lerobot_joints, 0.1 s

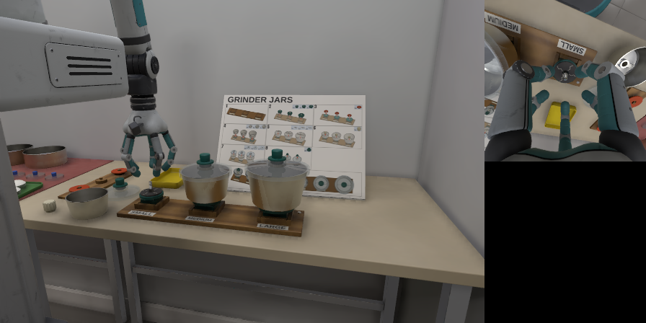R joints -7 39 126 1 15 -49, 449 48 116, 0 1 -100, 59 81 0, 63, tips 0 -40 147, 37 -12 146, 23 32 146, -23 31 146, -37 -12 146. Torso joints 834. Base. Camera -237 -368 346, 93 23 -27, 24 -97 -1
{"j1.pos": -6.7, "j2.pos": 39.2, "j3.pos": 126.4, "j4.pos": 1.5, "j5.pos": 14.5, "j6.pos": -48.6, "grip.pos": 40, "thumb_x.pos": 0.0, "thumb_y.pos": -40.3, "thumb_z.pos": 146.6, "index_x.pos": 36.9, "index_y.pos": -12.1, "index_z.pos": 146.0, "middle_x.pos": 22.8, "middle_y.pos": 31.9, "middle_z.pos": 145.9, "ring_x.pos": -23.2, "ring_y.pos": 31.5, "ring_z.pos": 145.8, "little_x.pos": -36.8, "little_y.pos": -11.9, "little_z.pos": 146.0, "t1.pos": 834.0, "forward.pos": 0.0, "left.pos": 0.0, "turn_left.pos": 0.0}

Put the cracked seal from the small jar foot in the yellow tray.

{"j1.pos": -6.9, "j2.pos": 39.2, "j3.pos": 126.4, "j4.pos": 0.9, "j5.pos": 14.4, "j6.pos": -48.2, "grip.pos": 42, "thumb_x.pos": 0.0, "thumb_y.pos": -41.3, "thumb_z.pos": 147.0, "index_x.pos": 38.8, "index_y.pos": -12.7, "index_z.pos": 146.4, "middle_x.pos": 23.7, "middle_y.pos": 33.5, "middle_z.pos": 146.3, "ring_x.pos": -24.5, "ring_y.pos": 33.0, "ring_z.pos": 146.2, "little_x.pos": -38.7, "little_y.pos": -12.6, "little_z.pos": 146.4, "t1.pos": 834.0, "forward.pos": 0.0, "left.pos": 0.2, "turn_left.pos": 0.0}
